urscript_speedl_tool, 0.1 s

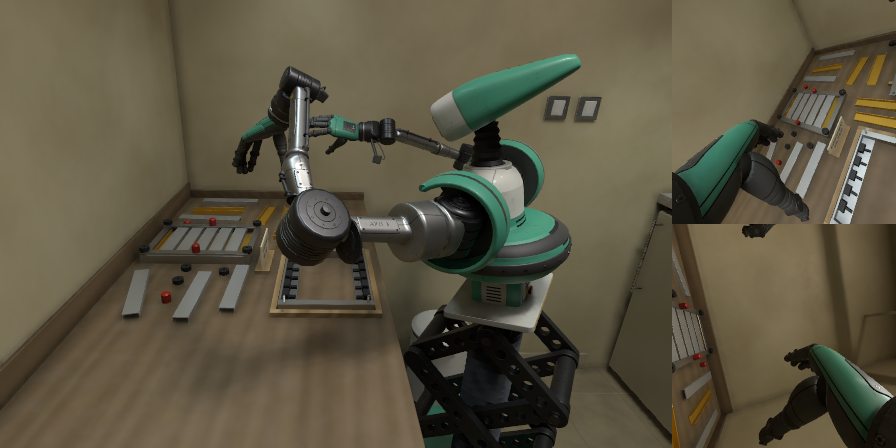R -54 275 1336, -76 48 44, -65 -58 -50, 96, tips 15 -12 123, 21 106 124, 4 106 125, -13 107 122, -28 104 102. L -149 264 948, 0 100 0, 84 0 -54, 96, tips 15 12 123, 21 -106 124, 4 -106 125, -13 -107 122, -28 -104 102. Base. Camera 573, 1 38 93, 100 -3 0

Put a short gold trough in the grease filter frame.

speedl(in_tool([-0.009, -0.102, 0.039, 0.93, 0.63, 0.94]), a=5) # right
rq_move(0) # right
set_thumb([0.000, 0.000, 0.000]) # right
set_index([0.000, 0.000, 0.000]) # right
set_middle([0.000, 0.000, 0.000]) # right
set_ring([0.000, 0.000, 0.000]) # right
set_little([0.000, 0.000, 0.000]) # right
speedl(in_tool([0.000, 0.000, 0.000, 0.00, 0.00, 0.00]), a=5) # left
rq_move(0) # left
set_thumb([0.000, 0.000, 0.000]) # left
set_index([0.000, 0.000, 0.000]) # left
set_middle([0.000, 0.000, 0.000]) # left
set_ring([0.000, 0.000, 0.000]) # left
set_little([0.000, 0.000, 0.000]) # left
set_base([0.000, 0.000, 0.00])
